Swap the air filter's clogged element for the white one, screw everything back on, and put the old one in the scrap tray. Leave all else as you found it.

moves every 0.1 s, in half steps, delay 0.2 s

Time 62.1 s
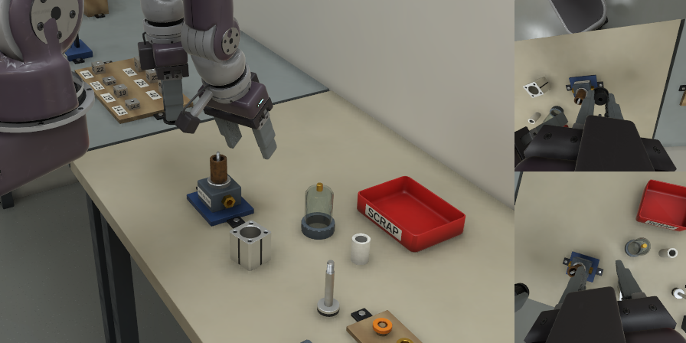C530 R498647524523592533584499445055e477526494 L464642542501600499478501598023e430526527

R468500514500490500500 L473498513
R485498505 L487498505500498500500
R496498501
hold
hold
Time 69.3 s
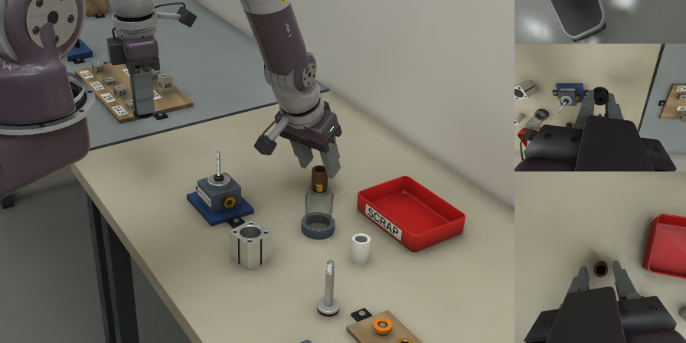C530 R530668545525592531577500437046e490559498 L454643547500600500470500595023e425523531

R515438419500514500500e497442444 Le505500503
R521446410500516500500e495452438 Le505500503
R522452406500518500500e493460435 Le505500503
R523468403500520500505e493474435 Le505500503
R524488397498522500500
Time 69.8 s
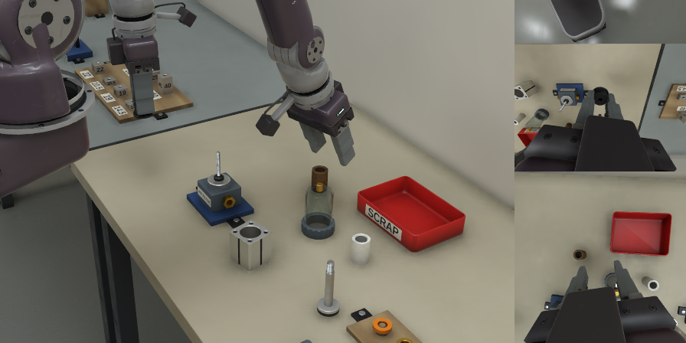C530 R533652525530591528569500428050e490541486 L454643547500600500470500595023e426522531

R523514401498522500503
R523540409500520500500
R520556423500518498500
R513558439498514498500
R507546458498510500500
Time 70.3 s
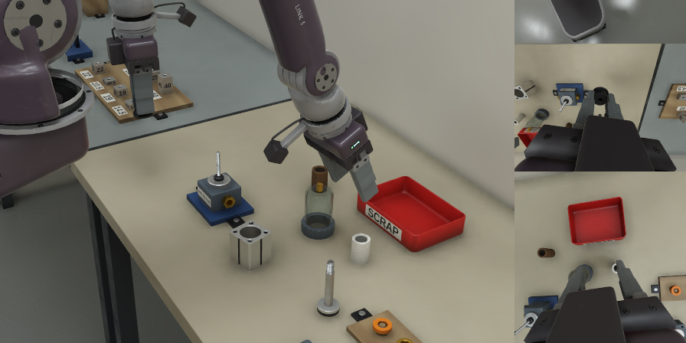C530 R539655501534591523554501416058e492539472 L454643547500600500470500595023e426522532

R503528474500506500500
R501514484500504498503
Re449538469
Re449534471 L496498499
Re449532471
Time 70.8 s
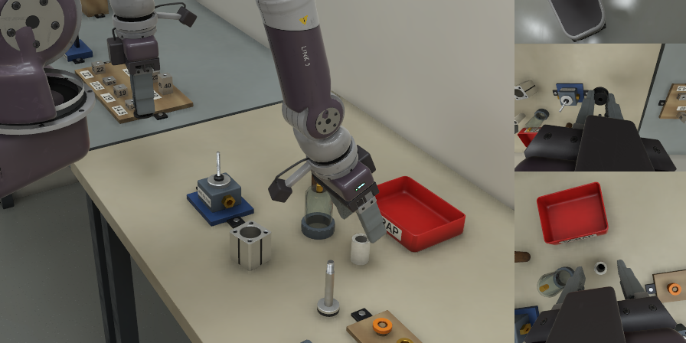C530 R541664493536591520548500413061e496548469 L454643547500600500470500595023e426522531

Re449532471
Re449532471
Re449532471
Re449532471
Re449532471
Re449532471
Re449532471
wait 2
R498508500500500500496
R500522502500500500488
R501538504
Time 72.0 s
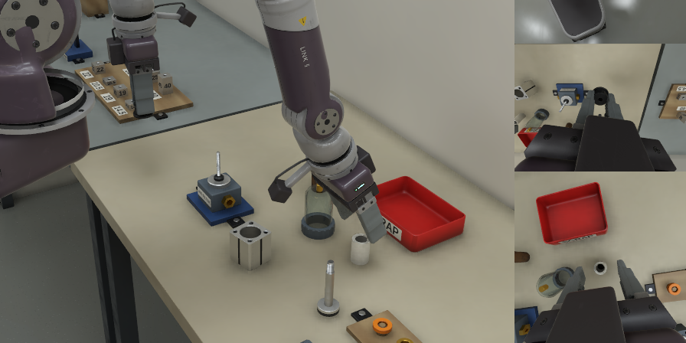C530 R541665493537591520548500413058e496548469 L454642547500600500470500595023e426522531

R501548504500498500497
R500542502
R498526500
R496510499
hold
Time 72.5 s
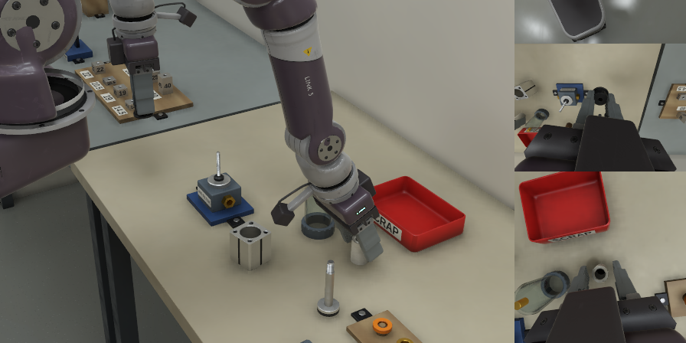C530 R542675494536591520549500413046e497558470 L454643547500600500470500595023e426522531

hold
hold
R500498500500500500477
hold
R498498500
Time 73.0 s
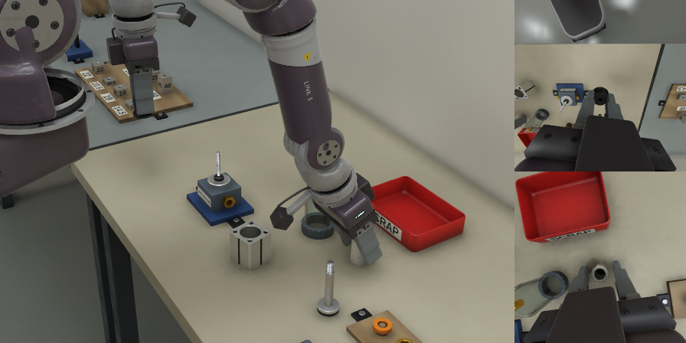C530 R542676494536591520549500413046e498559470 L454642547500600500470500595023e426522531

hold
hold
R496498499500500500495
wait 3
R498486500
R498472502
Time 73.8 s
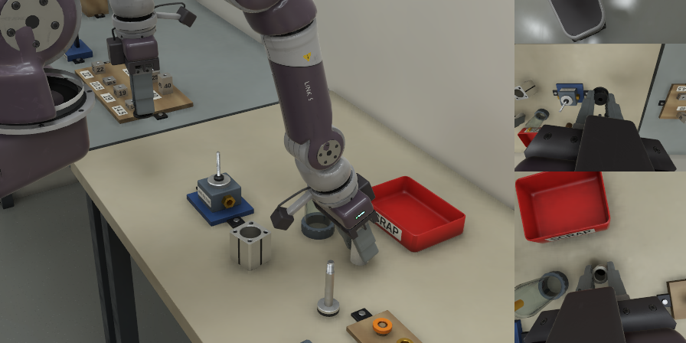C530 R542676494536591520549500413026e498559470 L454643547500600500470500595023e426522531

R493450503
R486432507500498500500
R464422523500490500500
R443422539500484500500
R432422549500480500500
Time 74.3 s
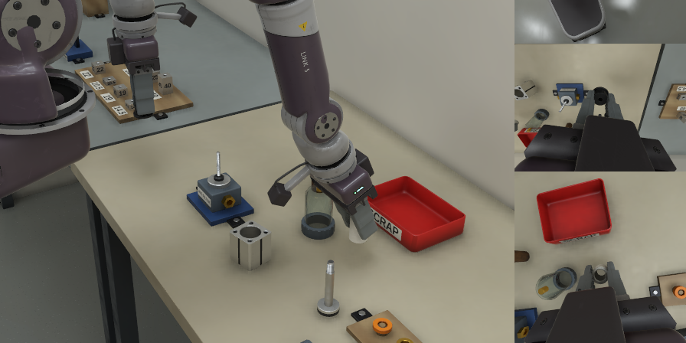C530 R540665495536591521550500414026e496550470 L454643547500600500470500595023e426522531

R425430554500478500500
R418442558500474502500
R411454563500472502500
R408472567500470502500
R404486570502468500500
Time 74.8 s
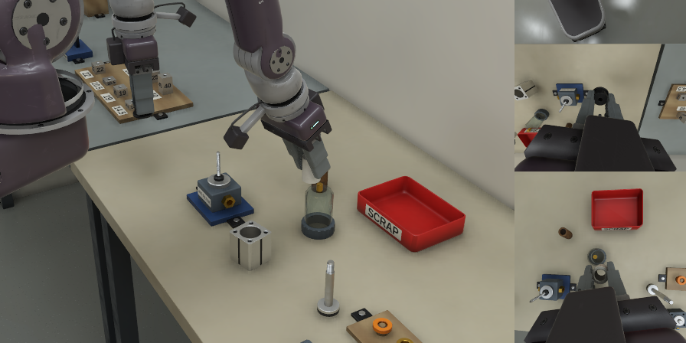C530 R521647509531591527567499426026e483531474 L454643547500600500470500595023e426522531

R401496571502468500500
R404504568500468502500
R412508559500470502500
R426506550502476500500
R447506536502484500500
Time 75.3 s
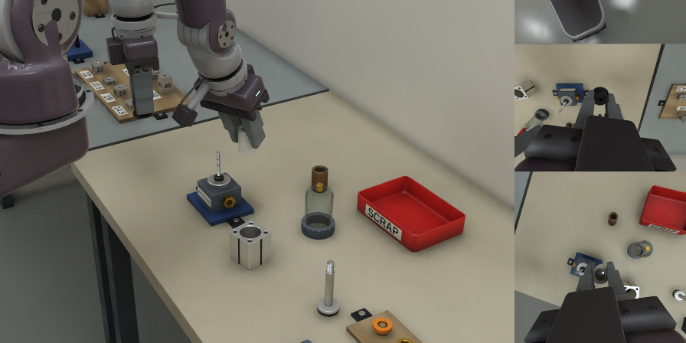C530 R497645526522591534585499447026e470528483 L454643547500600500470500595023e426522531

R467504522502490500500
R481500510
R493498503500498500500
R498498500
hold
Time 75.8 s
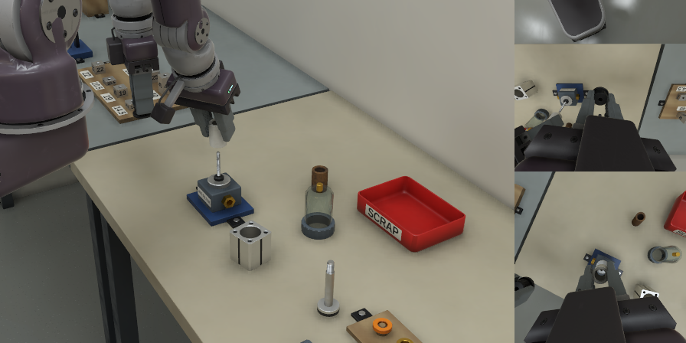C530 R487646533519591537590499456026e464530487 L453643547500600500470500595023e426522531

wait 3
R498510498
R499522496
R499540496
R498554498
R498554498
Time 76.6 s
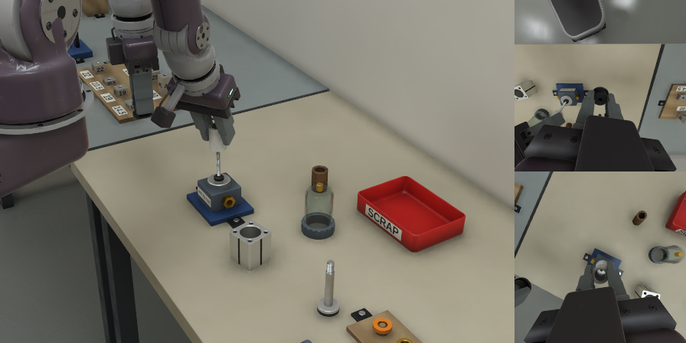C530 R487649533518591537590499457026e465532488 L453642547500600500470500595023e426522531

R498544498
R498530498
R498518500
R498508500
hold
